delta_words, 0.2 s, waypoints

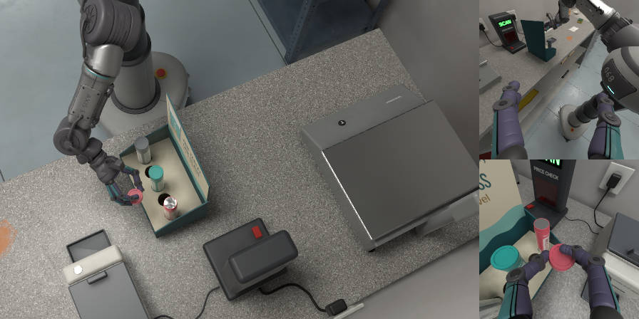R -107 1073 294, 66 56 -50, -48 -20 -86, 16, tips 0 -15 96, 8 6 94, -8 20 97. L 94 866 888, -43 53 -73, -86 -1 51, 83, tips 0 50 96, 8 -49 97, -8 -49 97. Camera 1239, 9 94 33, 100 -10 0

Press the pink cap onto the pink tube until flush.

R right 31 away 8 cw 4 close 15t500511496i500498499m500485496 L right 0
